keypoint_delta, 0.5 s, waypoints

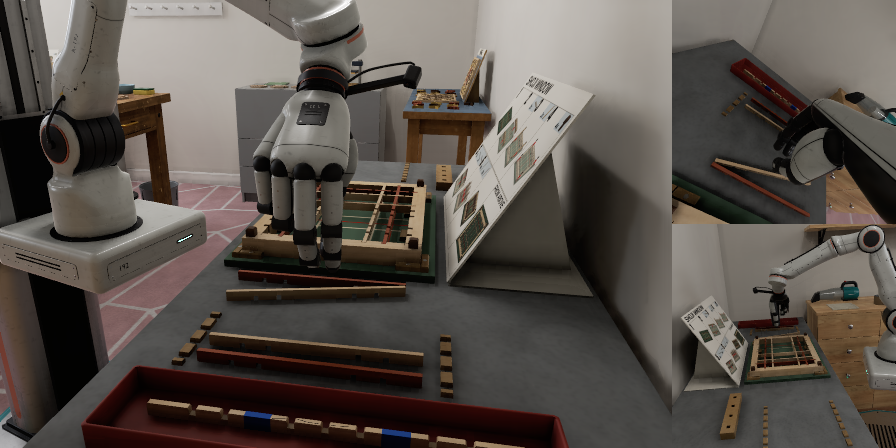R -12 248 591, 0 100 -1, -18 -1 -98, 11, tips 21 50 176, 33 83 178, 9 83 178, -14 57 94, -31 56 84. Camera 314, 0 34 94, 100 0 0

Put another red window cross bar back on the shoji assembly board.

R485509383501500493502500502t500500500i500500500m500500500l500500500
